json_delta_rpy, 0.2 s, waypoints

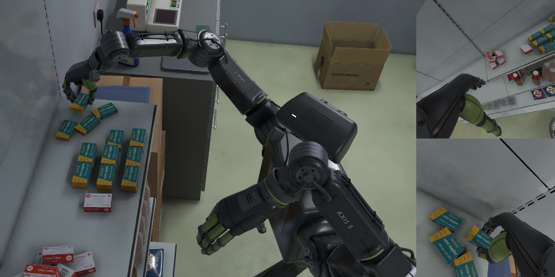R 593 -356 1288, 0 1 -100, 90 -43 0, 33, tips 15 22 124, 24 70 125, 7 70 126, -10 40 63, -21 39 57. L 328 274 1470, 0 0 -100, -100 0 0, 96, tips 15 12 123, 21 -106 124, 4 -106 125, -13 -107 122, -28 -104 102. Base. Camera 559 797 2302, -21 -67 -72, -97 22 8

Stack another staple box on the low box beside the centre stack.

{"right": {"position": {"x": -9.4, "y": 14.6, "z": 28.8}, "rotation": {"roll": 0.0, "pitch": 0.1, "yaw": 2.0}, "grip": 0.19, "thumb": {"thumb_x": 0.8, "thumb_y": 10.0, "thumb_z": -1.6}, "index": {"index_x": -1.0, "index_y": -5.9, "index_z": -0.9}, "middle": {"middle_x": -0.1, "middle_y": -5.5, "middle_z": -1.4}, "ring": {"ring_x": 0.0, "ring_y": 0.1, "ring_z": -1.5}, "little": {"little_x": 0.0, "little_y": 0.0, "little_z": -2.0}}, "left": {"position": {"x": -0.3, "y": 0.1, "z": 0.1}, "rotation": {"roll": -0.1, "pitch": 0.0, "yaw": 0.0}}}
